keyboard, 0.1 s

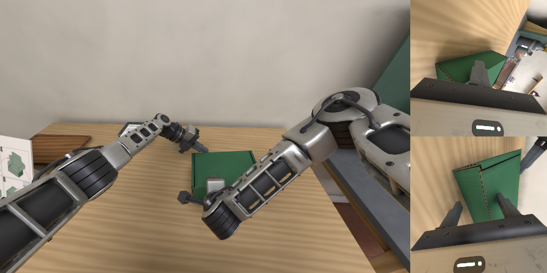R 26 464 292, -3 70 71, -2 -71 70, 78. L -1 447 467, 76 65 2, 64 -76 2, 0. Base. Camera 524, 0 62 78, 100 0 0

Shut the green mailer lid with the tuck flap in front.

R> d3 r15 k1 x1 L> a11 r14 w1
